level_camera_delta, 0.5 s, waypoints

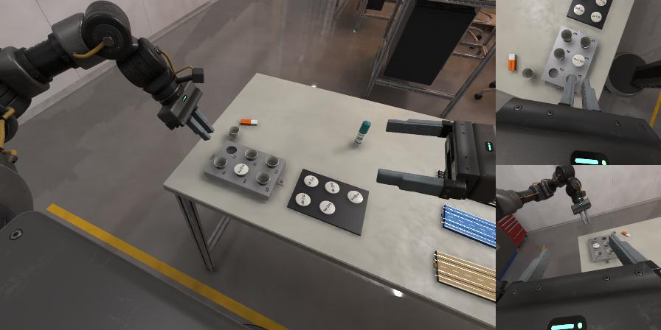R 220 278 263, -87 24 42, 44 1 90, 110. L -104 432 467, 52 85 -6, -27 11 -96, 14. Camera 610, 0 77 64, 100 0 0

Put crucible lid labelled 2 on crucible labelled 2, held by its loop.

R500500500500500500500 L553581507494520516500
